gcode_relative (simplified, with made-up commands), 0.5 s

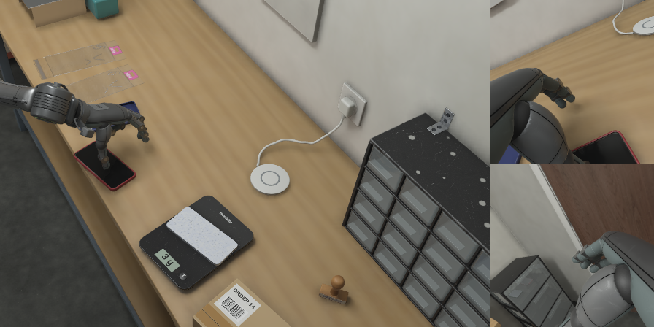R 618 -577 223, 58 68 -45, 79 -61 9, 114, tips 18 -13 147, 25 124 148, 5 125 149, -15 125 145, -33 123 122. L 456 534 46, 20 -1 -98, -53 -84 -10, 102, tips 19 5 148, 28 -116 149, 8 -115 149, -12 -48 78, -26 -47 71. Camera 861 -404 1123, -7 66 -74, 98 17 7

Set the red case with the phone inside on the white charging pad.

T1 G91 G1 X-0.3 Y0.4 Z0.2
T2 G91 G1 X-38.5 Y-20.1 Z-2.1 A-9.1 B-9.0 C0.2 S107.8
